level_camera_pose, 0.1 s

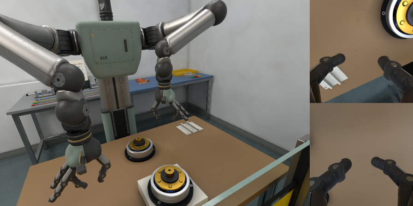R -215 379 364, 0 100 0, -91 0 -41, 29, tips 0 -24 145, 23 100 131, 0 23 146, -23 102 129. L 30 340 687, -1 100 -1, -98 0 18, 49, tips 0 35 144, 23 -98 133, 0 -32 146, -23 -103 129. Base. Camera 494, -2 36 93, 100 6 0
R446595341500600500409500459029t500500500i500500500m500500500r500500500 L508585422499600499402500518049t500500500i500500500m500500500r500500500 B500500500

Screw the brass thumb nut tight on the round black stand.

Rt500501500i500502498r500499500 L519584426500600499400500493050i500496496
